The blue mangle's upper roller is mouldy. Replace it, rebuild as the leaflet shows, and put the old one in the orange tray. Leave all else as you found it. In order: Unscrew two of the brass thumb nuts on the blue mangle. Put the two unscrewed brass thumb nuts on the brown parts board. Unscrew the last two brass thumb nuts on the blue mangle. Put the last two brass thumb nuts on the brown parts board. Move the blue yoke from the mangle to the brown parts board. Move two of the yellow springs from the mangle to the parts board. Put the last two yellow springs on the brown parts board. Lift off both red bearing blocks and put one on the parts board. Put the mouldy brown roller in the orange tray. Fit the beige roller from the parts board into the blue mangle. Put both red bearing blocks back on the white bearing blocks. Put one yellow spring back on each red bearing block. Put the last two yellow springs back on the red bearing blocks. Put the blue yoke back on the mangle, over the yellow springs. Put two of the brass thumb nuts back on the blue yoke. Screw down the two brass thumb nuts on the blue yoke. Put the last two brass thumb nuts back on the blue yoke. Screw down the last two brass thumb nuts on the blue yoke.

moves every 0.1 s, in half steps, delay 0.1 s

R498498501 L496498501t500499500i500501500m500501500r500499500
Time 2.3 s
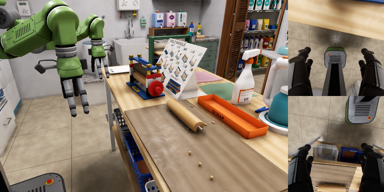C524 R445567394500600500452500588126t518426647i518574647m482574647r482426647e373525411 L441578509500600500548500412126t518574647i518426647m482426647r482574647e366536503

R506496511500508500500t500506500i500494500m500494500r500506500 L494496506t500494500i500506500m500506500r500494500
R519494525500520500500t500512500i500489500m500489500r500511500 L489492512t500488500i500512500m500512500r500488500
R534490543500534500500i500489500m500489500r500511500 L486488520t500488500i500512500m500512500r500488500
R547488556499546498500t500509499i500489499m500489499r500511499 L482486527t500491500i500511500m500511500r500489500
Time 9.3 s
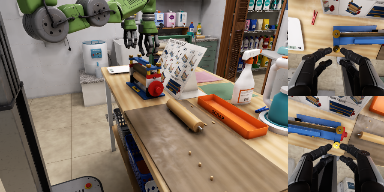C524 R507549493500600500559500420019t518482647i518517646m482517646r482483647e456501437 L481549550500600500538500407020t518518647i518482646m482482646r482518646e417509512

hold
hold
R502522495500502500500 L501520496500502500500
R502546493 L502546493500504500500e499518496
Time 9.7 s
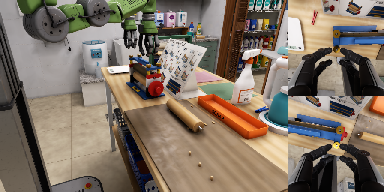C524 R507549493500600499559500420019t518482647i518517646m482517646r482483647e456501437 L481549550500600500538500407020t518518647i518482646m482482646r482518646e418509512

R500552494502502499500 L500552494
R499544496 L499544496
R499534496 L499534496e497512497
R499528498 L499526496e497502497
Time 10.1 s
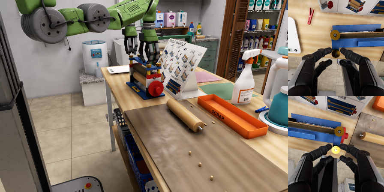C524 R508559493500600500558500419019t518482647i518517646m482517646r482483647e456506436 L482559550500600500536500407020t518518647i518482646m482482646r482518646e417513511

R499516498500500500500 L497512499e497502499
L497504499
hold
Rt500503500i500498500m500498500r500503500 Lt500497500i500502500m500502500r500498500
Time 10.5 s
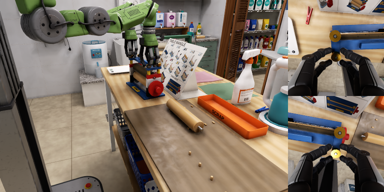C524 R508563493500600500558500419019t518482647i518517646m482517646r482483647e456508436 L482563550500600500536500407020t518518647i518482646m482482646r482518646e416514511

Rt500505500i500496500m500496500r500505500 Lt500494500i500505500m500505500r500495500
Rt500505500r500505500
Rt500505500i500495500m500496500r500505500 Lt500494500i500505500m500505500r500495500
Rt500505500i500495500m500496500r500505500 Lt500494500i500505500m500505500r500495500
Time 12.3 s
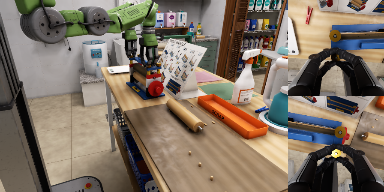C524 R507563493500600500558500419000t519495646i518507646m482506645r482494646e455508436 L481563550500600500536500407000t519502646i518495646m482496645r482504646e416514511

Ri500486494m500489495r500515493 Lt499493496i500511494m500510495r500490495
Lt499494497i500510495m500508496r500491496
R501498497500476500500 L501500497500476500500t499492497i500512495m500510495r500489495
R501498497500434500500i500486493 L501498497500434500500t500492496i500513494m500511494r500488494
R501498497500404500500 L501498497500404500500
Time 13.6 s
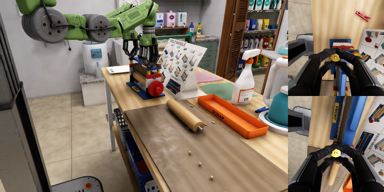C524 R508563493500600500574500567000t519495646i518506646m482506645r482494646e456514437 L482563550500600500587499549000t519502646i518496646m482495646r482502645e418522512

R499498498501392502500 L501500497498394501500t499495497i500507497m500507497r500495498
R501498497501394502500 L501500496498392501500t499497498i500505498m500506498r500496499e503498503
R501498497500396500500 L501500496500392500500t499489495i500513494m500514493r500488494
R499498498500394500500 L501500496500394500500e503500501
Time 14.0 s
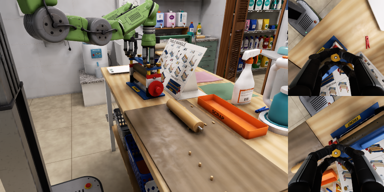C524 R508563493500600500504500600000t519495646i518506646m482506645r482494646e457517437 L481563550500600500526500597000t519503646i518497646m482496646r482502646e418523512

R501498497500394500500 L501500497500394500500e503494501
R501498497500394500500 L501500497498394501500
R499498498500394500500 L501500497498394501500t499495497i500506497m500507497r500495498e502496499
R499498498500394500500 L501500497500394500500t499495497i500506498m500506498
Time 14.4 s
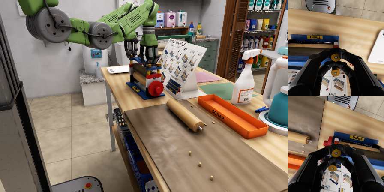C524 R508563493500600500431500573000t519495646i518507646m482506645r482495646e457521438 L482563550500600500450500586000t519504647i518496646m482496646r482503645e418523512

R499498498502394499500e503504501 L499500498500394500500t499488494i500513493m500513493r500487494e502502499
R501498497500394500500 L499500498500394500500m500513493
R499498498500394500500e503498501 L499500498500392500500e503500501
R499498498500396500500 L499500498500394500500t499487494e501494497
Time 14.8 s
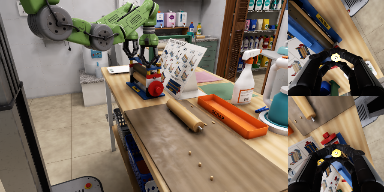C524 R508563493500600500400500503000t519496646i518507646m482506645r482495646e458522438 L482563550500600500403500525000t519505647i518496646m482496646r482502646e418524512

R499498498500394500500e500496500 L499500496500394500500
R501498497500394500500 L499500496500394500500e502500499
R499498498502394499500t500509496e499496498 L501500496500392500500t499492496i500510496m500509496r500493496
R499498496502394499500 L501500496500392500500
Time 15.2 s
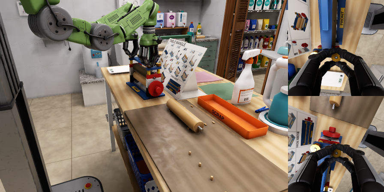C524 R508563493500600500428499431000t519496646i518507646m482506645r482495646e458522439 L482563550500600500414500448000t519505648i518495646m482496646r482502646e418523512

R501498496500394500500 L501500496500394500500t499486493i500515493m500514493r500488493
R501500497500444500500t500507496i500487494m500490495r500513493 L501500496500444500500t499488494i500513494m500512494r500490495
R501498497500530500500t500500498i500495497m500497498r500504497 L501498496500528500500t499496497i500504497m500503497r500499498
R501498496500590500500t500492500i500504500m500506501r500494500 L501498496500590500500t499506499i500494500m500493500r500509501e495480498
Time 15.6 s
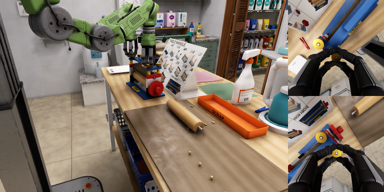C524 R508563493500600500471500404000t519496646i518507646m482506645r482495646e458523439 L481563550500600500452500412000t519505647i518495646m482496646r482502645e419526512

R501500496500610500500t500490501i500508501m500508502r500490501 L501498496499612498500t499509499i500491500m500489501r500512501
R499498496500614500500m500509502r500487502 L501498496499614498500t500508500i500492501m500487502r500512502
R499500496500614500500i500507501m500507501r500489501 L499498496500614500500t500506501m500490502r500509502
R499498496500612500500i500503500m500503500r500496500 L499498498502614499500t500502500m500496501r500504501
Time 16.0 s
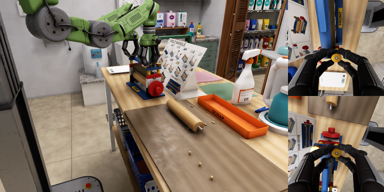C524 R508562493500600500411500455011t519486647i518513647m482514647r482486647e457520438 L482563549500600500403500474011t518514646i518487646m482486646r482514646e418522512

R497498497500612500500i500501500m500500499r500501500 L499498498502612499500m500500501r500501500
R497498499499612498500m500499500r500502500e500488500 L497498497500612500500m500502500r500499500e497474499
R497500499500612500500m500499500r500502500 L497498497500612500500r500498500
R499498498500612500500 L497498499500612500500
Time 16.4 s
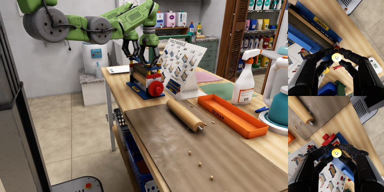C524 R508563493500600500407500536014t519485647i518515647m482515646r482485647e456516437 L482563549500600500417500555013t518515646i518486647m482485647r482516647e417517511

R499498496500612500500 L499498498500612500500
R499498496500612500500 L499498498500612500500
R497500499500612500500 L499498498501612497500
R497498499500610500500 L497498497501610497500
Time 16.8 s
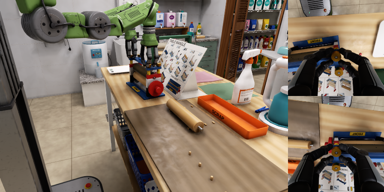C524 R508563493500600500465500594014t519485647i518515647m482515646r482485646e456512437 L482563550500600500485500599013t518515646i518486647m482485647r482514647e416513511

R497498499500612500500e500488500 L497498497500612500500e502492499
R499498496502612499500 L499498498500612500500
R499500496500612500500 L499498498500612500500e504502501
R499498498500612500500 L499498496502612499500
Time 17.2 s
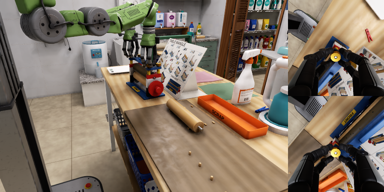C524 R508563493500600500545500589014t519485647i518515647m482515646r482485646e456509436 L482563550500600500563500578013t518515646i518486647m482485647r482514647e416511511

R499498498500612500500 L499498496502612499500e502504499
R499498496500612500500 L497498499500612500500
R497498497500612500500e500496500 L497498499500612500500e503502503
R497498499499612498500e501506502 L499498498499612498500e503506501
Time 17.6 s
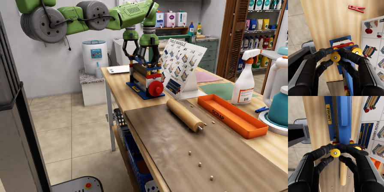C524 R508563493499600500597501525014t519485647i518515647m482515646r482485646e455504436 L482563550500600500600500505013t518515646i518486647m482485647r482514647e416511511

R497498499499612498500e501504502 L499498496499612498500
R499496498500612500500e503498501 L497496499500612500500
R499500496502612499500e502500499 L497500499502612499500
R499502496500612500500t500506500i500495500m500495500r500505500 L499500496501612497500t500496500i500505500m500506500r500494500
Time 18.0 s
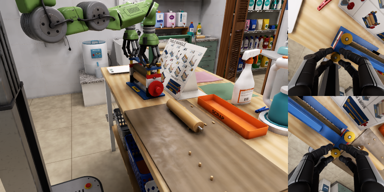C524 R508562493500600500584500445014t519485647i518515647m482515646r482485646e455504436 L482563550500600500570500429013t518515646i518486647m482485647r482514647e416509511

R499498496500612500500e503498501 L499498496500612500500
R497498499500586500500t500506500i500495500m500495500r500505500 L497498499500588500500t500496500i500505500r500494500
R497500499500542500500t500506500i500495500m500495500r500505500 L499498498500542500500t500496501i500505500m500506500r500494500
Rt500505500i500495500m500495500r500505500 L499498498500510500500t500496500i500505500m500501500r500499499
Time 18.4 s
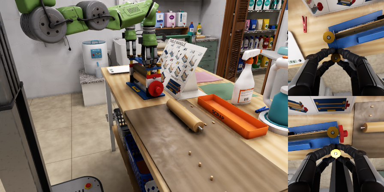C524 R508563493499600500529500404003t519491647i518510647m482510647r482490647e455504436 L482563549500600500508500400004t518511646i518490647m482490647r482510647e415505510

Ri500495500m500495500r500505500 L499498498t500495500i500505500
Rt500503499i500496499m500497499r500503499 Lt500498499i500503499m500505498r500495498
Rt500507497i500491496m500491496r500509496 Lt500495498i500507496m500510496r500489496
R499498498500492500500 L499498498500492500500t500493496i500511494m500514494r500485494
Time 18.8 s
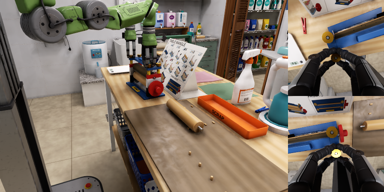C524 R508563493500600500528500404000t519494647i518508647m482508647r482493647e455503436 L482563550500600500507500400000t518507647i518494647m482492647r482508647e415505510

R499498498500454500500 L499498498500454500500t500494497i500509496m500511496r500489496
R501498497502414499500t500507497i500490496m500491496r500509496 L499498498500414500500t500494497i500509496m500512495r500489496
R501498497502394499500t500508497i500489495m500490496r500510496 L499498498500394500500t500493497i500510495r500488495
R501498496500388500500t500509496i500487494m500489495r500512495 L501498497500390500500t500492497i500511495m500514494r500487494
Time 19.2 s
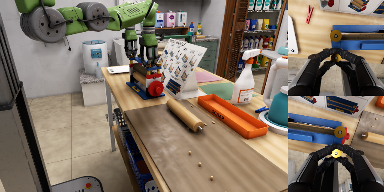C524 R507563493500600500565500424000t519496647i518507647m482506646r482494646e455505436 L481563550500600500548500412000t518507646i518495646m482493647r482505646e415507510

R501498497500388500500t499510495i500486493m500488494r500513494 L501498497500390500500t500491496i500513494m500516493r500486493
R501498497500388500500t499510495i500484493m500487494r500515493 L499498498500390500500i500513493m500516492r500485492
R501498497500388500500t499511494i500483492m500486493r500516492 L499498498501392502500t500491496i500514493m500517492
R499498498500388500500 L499498498501390502500
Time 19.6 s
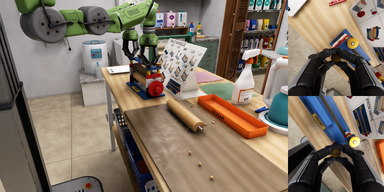C524 R508562493500600500600500497000t519498646i518505646m482505646r482493647e456508436 L482563550500600500597500475000t518506646i518495646m482493647r482504646e416511511

R499498498500390500500i500486493 L499498498500390500500r500485493
R499498498502390499500 L499498496500390500500
R499498498502388499500t500509496 L499498496500390500500
R501498497500388500500 L501498497500390500500
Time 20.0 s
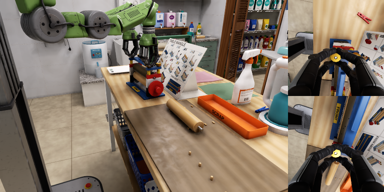C524 R508562493500600500570500572000t519498646i518505646m482505646r482494647e456511436 L482563550500600500584500554000t518506646i518495646m482493647r482504646e416516511

R501498497500388500500 L501498497500390500500
R501498497500388500500 L501498496501390502500
R501498497500388500500 L501498496498390501500
R501498497500390500500 L501498496498390501500
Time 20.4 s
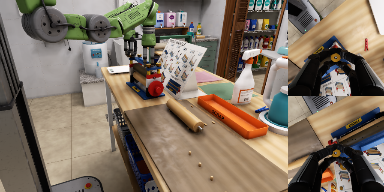C524 R507562493500600500494500600000t519498646i518505646m482505646r482494647e456515437 L482563550500600501518499598000t518506646i518495646m482493647r482504646e417520511

R501498497500390500500 L501498497500390500500t500490495e505510502
R501500497500390500500e506510504 L501498497500392500500e503502501
R501500497500388500500 L501498496500392500500
R501498497500388500500 L501498497498390501500e503498501
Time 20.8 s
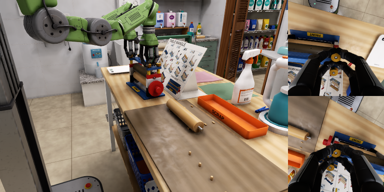C524 R507562493500600500423500563000t519498646i518506647m482505646r482494646e457518437 L481563550500600500441500581000t519506646i518495646m482493647r482504647e418523512

R501498497500388500500e503506503 L501498497498390501500e503492501
R499500498502388499500e503498501 L499498498500390500500e502496499
R499500498502390499500e499496498 L499498498500390500500e503500501
R499500498500388500500e500496500 L501498496500390500500e503500501
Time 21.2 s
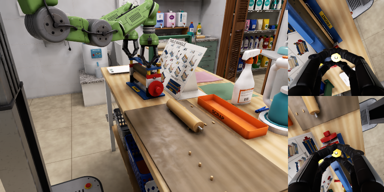C524 R508562493500600500401500485000t519498646i518508647m482505646r482494646e457519438 L482563550500600500401500512000t519506646i518495646m482494647r482504647e418523512

R499500498500388500500 L501498497500390500500
R499498496502390499500 L499498498500390500500e503502501
R499498496502388499500e502510499 L499498496500390500500e503498501
R499500496500404500500 L499498496500406500500m500514493r500487493
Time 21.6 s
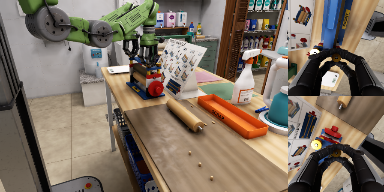C524 R508562493500600500444500417000t519498646i518508647m482505646r482494646e457519438 L482563550500600500424500435000t519506646i518495646m482496646r482503646e418523512

R501500496500480500500t499504497i500488494m500492496r500510495 L501498496500482500500t500495497i500508496m500509495r500493496
R501500497500564500500t499495499i500498497m500502499r500500498 L501498496500564500500t500502499i500498499m500498498r500504499
R501500496500604500500t499489500i500506499m500509500r500492500 L501498496500606500500t500508501i500491501m500490501r500511501
R501498496500614500500t500490501i500507500m500511501r500488502e502506499 L501498496500614500500i500491501m500488502r500512501e495472498
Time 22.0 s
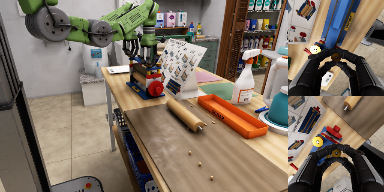C524 R508563493499600500441500419000t519494646i518508646m482506645r482496644e457519438 L482563550500600500421500438000t519508646i518494646m482496645r482504645e418523512

R499498496500614500500t500493501i500507501m500510501r500488502 L499498496500614500500t500506501i500492501m500489502r500510501
R499498498500612500500 L499498496500614500500i500496500m500495500r500507500
R497498499500612500500m500501500r500499500 L497498499500612500500m500499500r500502500
R497498499500612500500 L497498499499612498500r500499500
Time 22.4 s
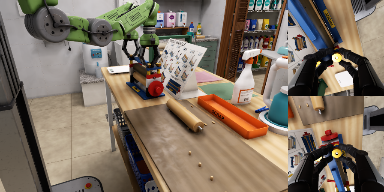C524 R508562493500600500400500490012t519486647i518514647m482517646r482483647e457518438 L482563549500600500402500519013t519515647i518485646m482485646r482516646e417518511

R497498497500612500500m500498500 L497500497499612498500
R497498499500612500500e500488500 L497500497502612499500
R499500498500612500500 L499498498502612499500
R499500496500612500500 L499498498500610500500
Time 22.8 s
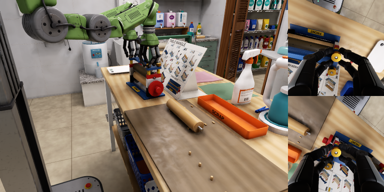C524 R508562493500600500426500567013t519486647i518515647m482515646r482485646e456514437 L482563550500600500448500586013t519515647i518485646m482485647r482515646e416514511

R499498496500612500500 L499498498500612500500
R499498498500612500500 L499498496500612500500e500492500
R497498499500612500500 L497498497502612499500
R497498497500612500500 L497498499501612497500e503502501
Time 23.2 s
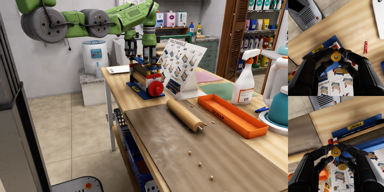C524 R508563493500600500501500600013t519486647i518515647m482515646r482485646e456510436 L482563549500600500529500596013t519515647i518485646m482485647r482515646e416511511

R499498496500612500500 L497498499500612500500
R499500498500612500500 L499498498500612500500e505502502
R499498498500612500500 L499498496500612500500
R497498499500612500500e499488498 L499498498501612497500e500502500
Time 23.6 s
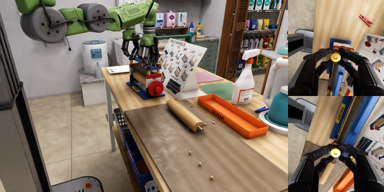C524 R508563493500600500575501566013t519486647i518515647m482515646r482485646e456506436 L482563550500600500590500543013t519515647i518485646m482485647r482515646e416511511

R499498496501612497500e500502500 L499498496499614498500e503508501
R497498497499612498500 L497498497500612500500
R497496499500614500500 L497496499502612499500
R497498499500612500500 L499498498502612499500
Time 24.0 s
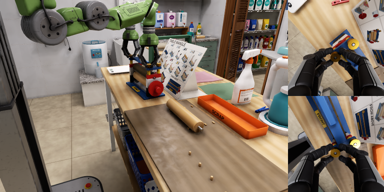C524 R508562493500600500599500489013t519486647i518515647m482515646r482485646e455504436 L482563550500600500592500462013t519515647i518485646m482485647r482515646e416511511

R499500496500612500500 L499498498500612500500
R499498496502612499500t500503500i500497500m500498500r500502500 L499498498500612500500t500497500i500502500m500503500r500498500
R499498498502612499500t500505500i500495500m500495500r500504500 L497498497499612498500t500495500i500504500m500505500r500495500
R499500496500604500500t500505500i500495500r500505500e503492501 L497498497500604500500t500495500m500505500e503528503
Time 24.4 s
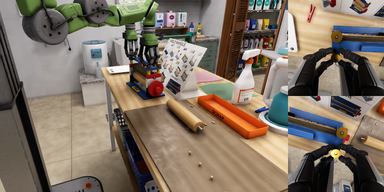C524 R508562493500600500558500418011t519487647i518514647m482514646r482486646e455499436 L482563550500600500533500406012t519513647i518486646m482487647r482514646e416507510

R497498497500566500500t500505500i500494500m500495500r500505500 L497498499500566500500t500495500i500504500m500505500r500495500
Rt500505500i500494500m500501500r500505500 L499500498t500495500i500504500m500505500r500495500
Rt500505500i500494500m500502500r500505500 L499500498500504500500t500495500i500504500m500505500r500495500
Rm500502500r500505500 Li500504500m500505500r500494500
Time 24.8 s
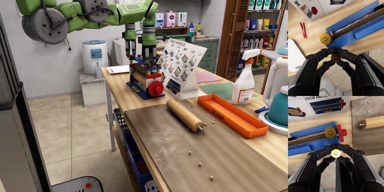C524 R508562493500600500522500402000t519493647i518508647m482511647r482491647e455498436 L482563550500600500494500400001t519507647i518490646m482492647r482509647e416510511

R499500498500500500500t500502499i500496498m500496499r500503499 Li500505501
Rt500506497i500490495m500490497r500508496 Lt500497499i500504499m500505498r500495498
R501504497500476500500 L499502498500474500500t500492497i500509496m500511495r500489495
R501502497500430500500t500507497m500492497 L499502498500430500500t500491496i500511494m500514494r500487494
